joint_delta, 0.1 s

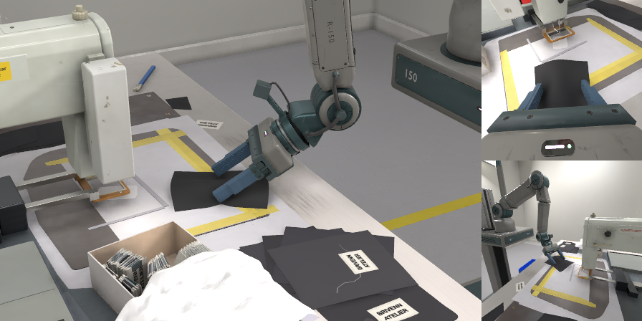R joints -2 58 1 130 -155 63 3, 554 -55 18, 75 -33 -58, -40 -91 0, 77. Torso joints 558. Camera 1022 959 615, -40 -80 -45, -89 45 -2

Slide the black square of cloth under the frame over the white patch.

R499506501483495485495500
